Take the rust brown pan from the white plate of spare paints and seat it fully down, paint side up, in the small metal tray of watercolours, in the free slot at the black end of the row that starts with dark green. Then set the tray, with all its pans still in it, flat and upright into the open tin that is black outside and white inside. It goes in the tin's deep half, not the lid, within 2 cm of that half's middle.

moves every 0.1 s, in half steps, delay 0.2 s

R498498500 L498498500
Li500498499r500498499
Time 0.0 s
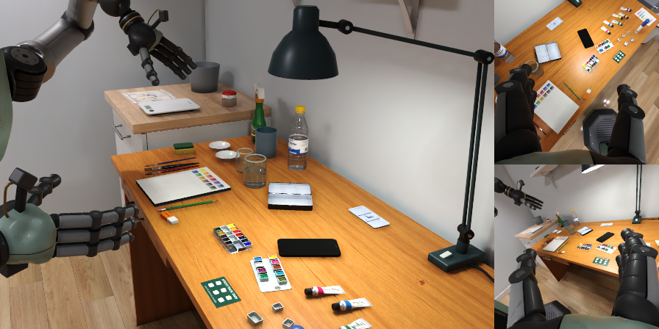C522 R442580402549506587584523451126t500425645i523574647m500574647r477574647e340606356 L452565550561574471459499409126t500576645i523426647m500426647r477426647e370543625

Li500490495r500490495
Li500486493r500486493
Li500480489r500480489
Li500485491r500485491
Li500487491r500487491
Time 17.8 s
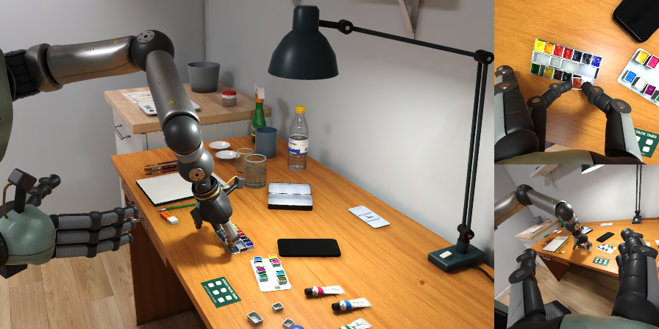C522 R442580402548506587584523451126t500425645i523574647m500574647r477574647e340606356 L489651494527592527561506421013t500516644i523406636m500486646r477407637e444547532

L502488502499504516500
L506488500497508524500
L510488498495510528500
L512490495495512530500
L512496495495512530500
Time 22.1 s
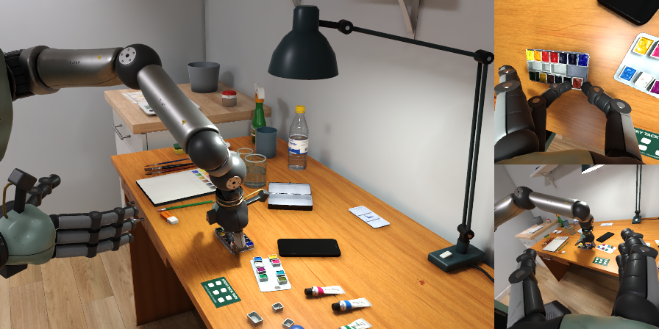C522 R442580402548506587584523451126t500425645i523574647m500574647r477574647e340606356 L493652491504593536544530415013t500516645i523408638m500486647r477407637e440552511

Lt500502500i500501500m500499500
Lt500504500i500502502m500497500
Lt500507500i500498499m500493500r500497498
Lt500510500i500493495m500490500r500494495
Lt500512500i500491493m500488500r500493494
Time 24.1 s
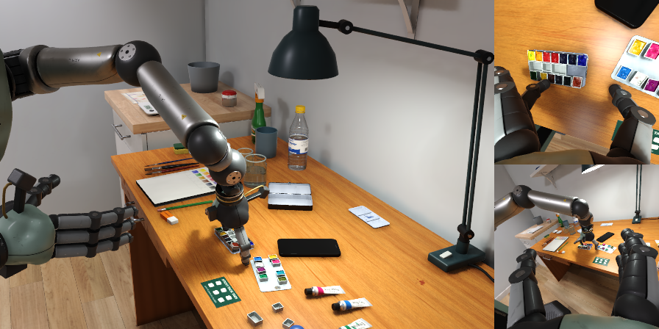C522 R442580402549506587584523451126t500425645i523574647m500574647r477574647e340606357 L494650491505594534544528415094t500562643i523400632m500450647r477398629e440551512

L496486504t500493501
Lt500487502
Lt500488501
hold
Lt500495500
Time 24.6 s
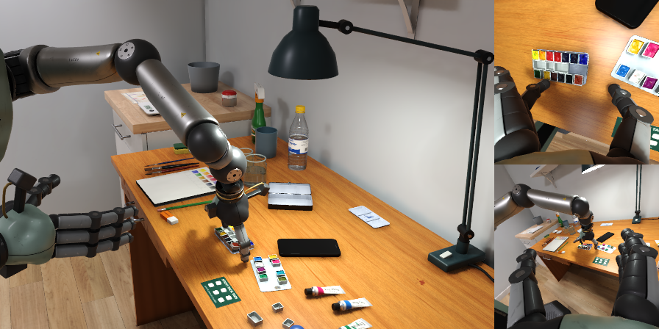C522 R442580402548506587584523451126t500425645i523574647m500574647r477574647e340606356 L493648491504593535544530415090t500558645i523400632m500450647r477398629e440550511

hold
L494498510498500496500
L489494521496502492500
L482490535493502486500
L474490549489502480500
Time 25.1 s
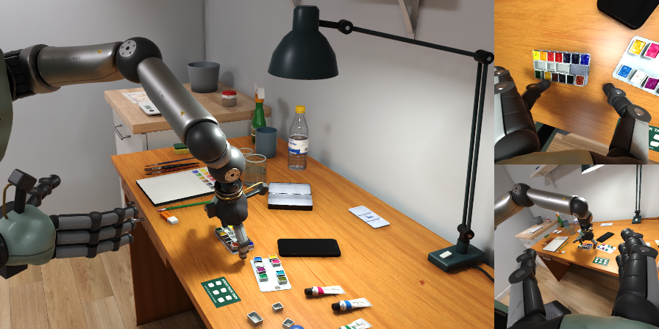C522 R442580402548506587584523452126t500425645i523574647m500574647r477574647e340606356 L493648492506594535544529415084t500552645i523400632m500450647r477398629e440549512

L470494551487502479500
L476502539489502480500
L483510525493502488500
L490514510
L498512502
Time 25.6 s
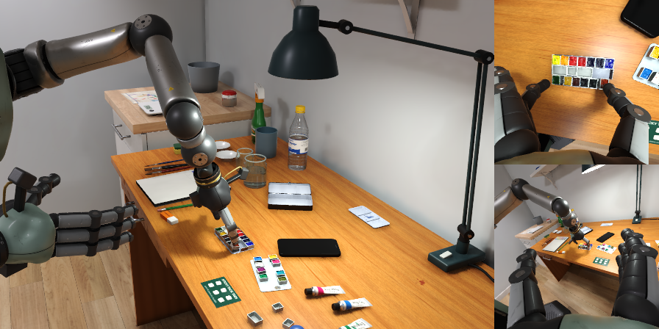C522 R442580402549506587584523451126t500425645i523574647m500574647r477574647e340606356 L487647503523594526546513412084t500552645i523400632m500450647r477398629e443539537

L498510500500500500500
L498508502
L498508504
L498508504
hold
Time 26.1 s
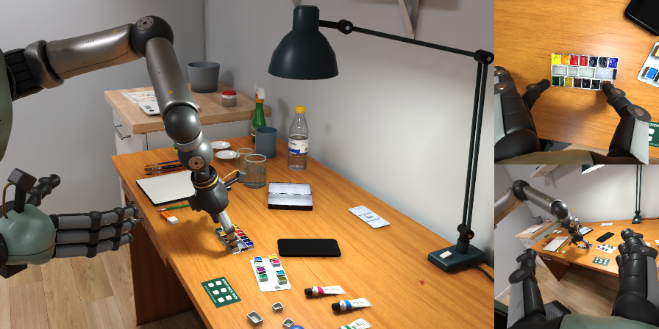C522 R442580402548506587584523451126t500425645i523574647m500574647r477574647e340606356 L487649503524594525546512412084t500552645i523400632m500450647r477398629e443540540

L498502504
L498492504
L498484500
L500476492
L503476486
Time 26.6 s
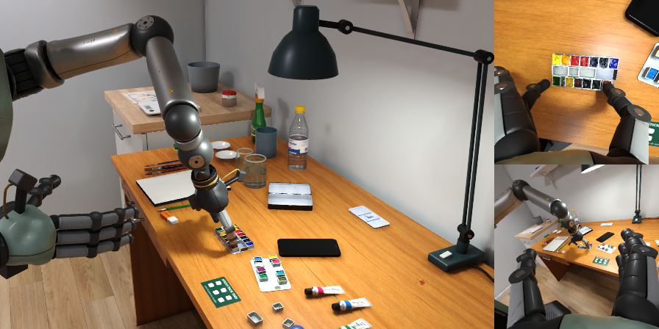C522 R442580402549506587584523451126t500425645i523574647m500574647r477574647e340606356 L487649503524594525546512412084t500552645i523400632m500450647r477398629e443540540

L511478479
L511484481
L504492492
hold
hold
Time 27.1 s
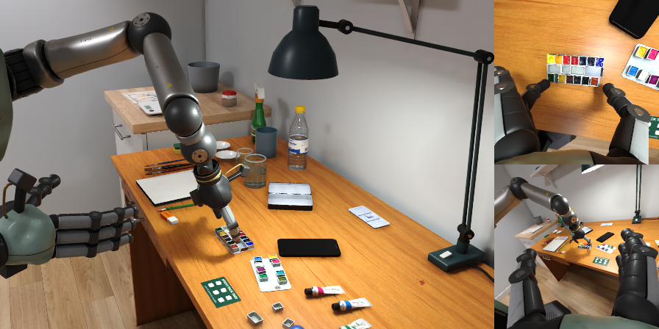C522 R442580402549506587584523451126t500425645i523574647m500574647r477574647e340606356 L489644498524594526546513412084t500552645i523400632m500450647r477398629e442538536

hold
hold
L500498502
L502498502
hold
L498500502
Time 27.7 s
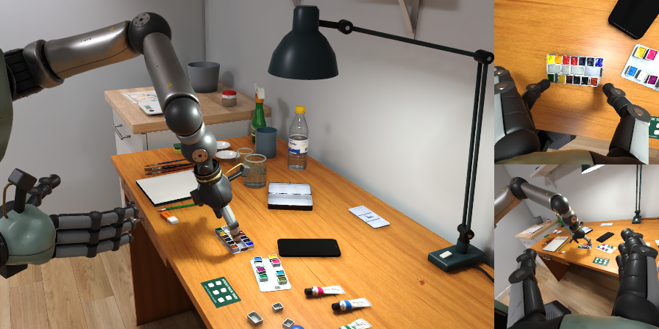C522 R442580402548506587584523451126t500425645i523574647m500574647r477574647e340606356 L489644498524594526546512412084t500552645i523400632m500450647r477398629e442538536

hold
hold
L500496502494490500500
L500490504490480500500
L500486506484468503500
L500484506480458503500
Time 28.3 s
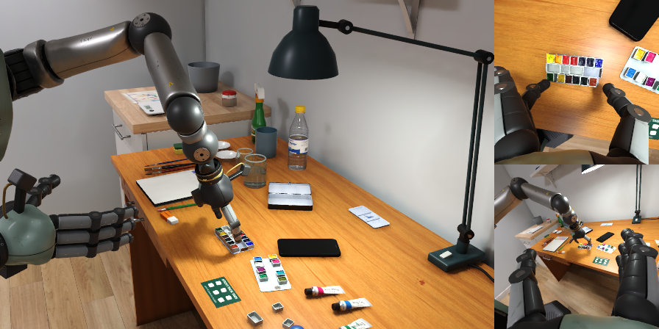C522 R442580402549506587584523451126t500425645i523574647m500574647r477574647e340606356 L489643498522594524550510414084t500552645i523400632m500450647r477398629e442538537

L502484510478454503500
L504486510476454503500
L507488512476454503500
L507492516478454503500
L505500516478454503500
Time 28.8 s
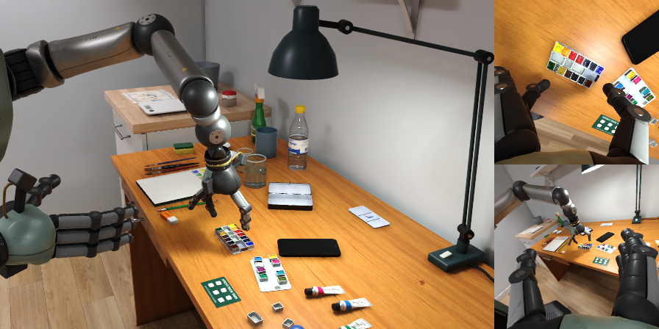C522 R442580402548506587584523451126t500425645i523574647m500574647r477574647e340606356 L490640500512598512580497440084t500552645i523400632m500450647r477398629e443540546

L505506514476454503500e498518544
L505510512476456503500
L503512512478456503500
L500514510478456503500
L500512508478454503500
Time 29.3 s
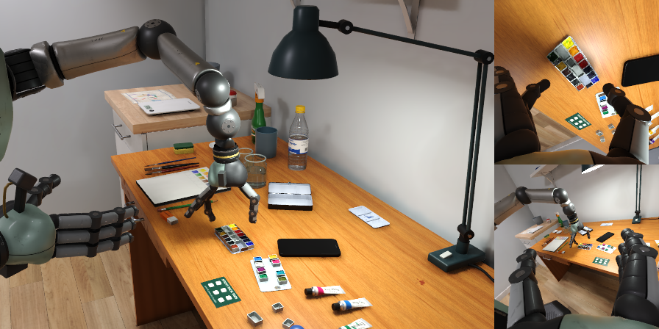C522 R442580402548506587584523451126t500425645i523574647m500574647r477574647e340606356 L492641503508600495598491481084t500552645i523400632m500450647r477398629e442544560

L500514508476454503500
L500514506476454503500
L500514506478454503500
L500514506478458503500
L498512504484470501500
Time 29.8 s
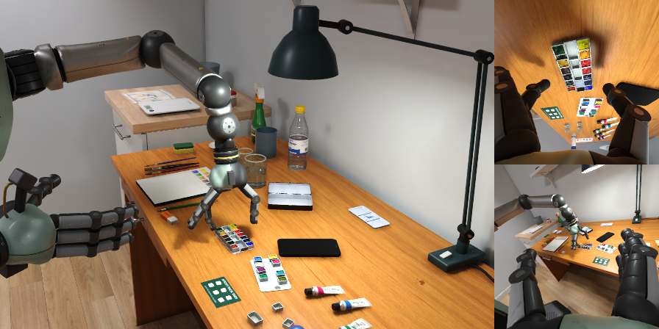C522 R442580402548506587584523451126t500425645i523574647m500574647r477574647e340606356 L492645504511597478596495526084t500552645i523400632m500450647r477398629e439552573

L498510502490482500500
L498504502496492500500
L498500500
hold
hold
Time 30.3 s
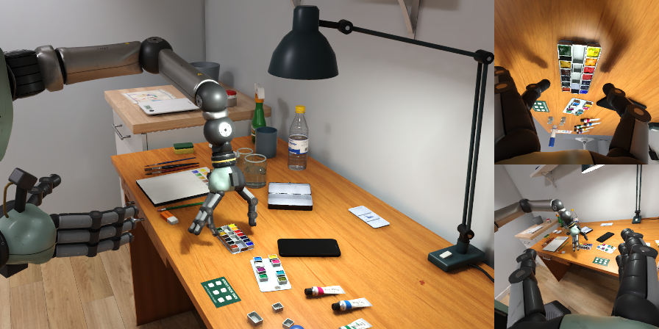C522 R442580402549506587584523451126t500425645i523574647m500574647r477574647e340606356 L492648505515595471589500546084t500552645i523400632m500450647r477398629e436558581

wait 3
L498498500
hold
L498498500
hold
hold
L498514498
L498530498
L498534500e506510490
L500526500
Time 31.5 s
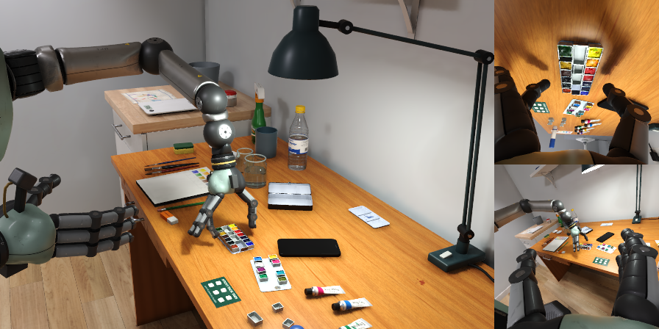C522 R442580402548506587584523451126t500425645i523574647m500574647r477574647e340606356 L492650504515595471589500546084t500552645i523400632m500450647r477398629e437558580

L500512500
hold
hold
hold
L498504500i500497497m500502500
L498502500t500497500m500506500
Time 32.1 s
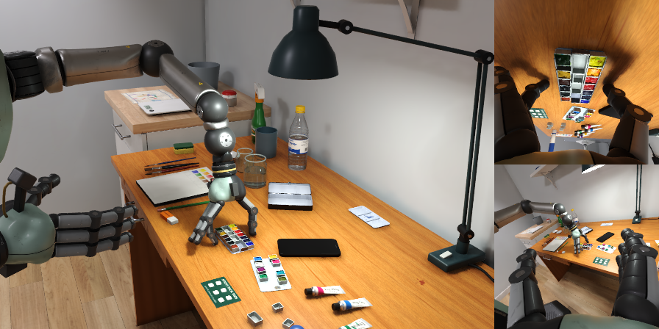C522 R442580402548506587584523451126t500425645i523574647m500574647r477574647e340606356 L493654504514595471589500546084t500552645i523400632m500450646r477398629e437560579

Lt500493500m500509500
Lt500490500m500512500
L498500502t500490500m500513500
Lt500492500m500513500
Lt500494500m500512500
Lt500493500m500511501
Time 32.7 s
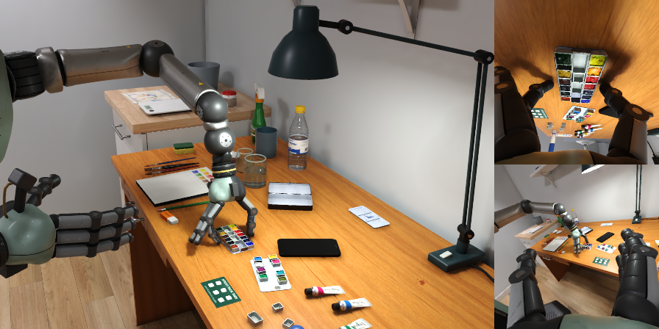C522 R442580402549506587584523451126t500425645i523574647m500574647r477574647e340606356 L493654504515595471589500546069t500545645i523401632m500458646r477398629e437560579

Lt500491500m500505500
Lt500493500m500498500
L500498502t500498500i500497497m500505499r500501501
L498492502t500497499i500501500m500511498r500504504
L496480502t500498499i500503503r500506505
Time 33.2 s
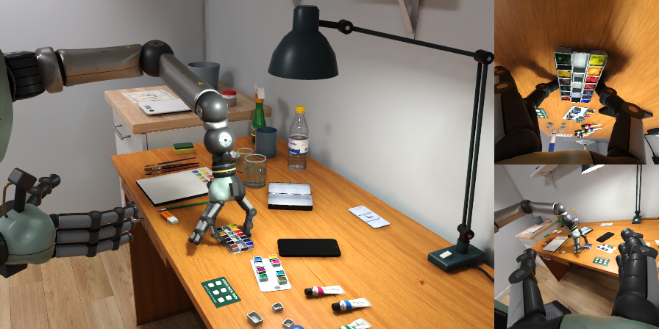C522 R442580402548506587584523451126t500425645i523574647m500574647r477574647e340606356 L493654504515595471589500546054t500538645i523401632m500466647r477398629e437560579

L498468500t500496499i500504503m500511498r500506505
L498462500t500494499i500503502m500509499r500506505
L498460500i500503502m500508499r500506505
L498472500i500505503r500507505
Li500505503r500504503
